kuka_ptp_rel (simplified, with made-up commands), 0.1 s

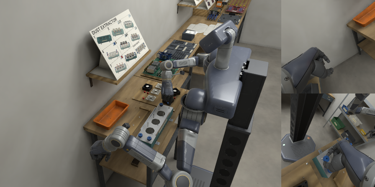R joints 61 71 -91 111 107 -82 -70, 315 -135 94, 0 0 -100, -48 88 0, 10, tips 15 29 124, 15 63 125, 7 45 63, -10 43 56, -22 41 51. L joints 93 59 -61 101 66 -84 -7, 418 465 153, -1 0 -100, -100 1 1, 11, tips 15 -29 125, 15 -65 126, 7 -44 74, -10 -40 66, -21 -39 60. Torso joints 551. Base. Camera -69 1030 1064, 36 -72 -59, -90 -45 -1

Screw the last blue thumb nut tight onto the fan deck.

R: PTP_REL {A1 -0.17, A2 -0.24, A3 -0.20, A4 -0.06, A5 0.01, A6 0.05, A7 -0.14}
R: GRIP(0.0)
L: GRIP(10.2)
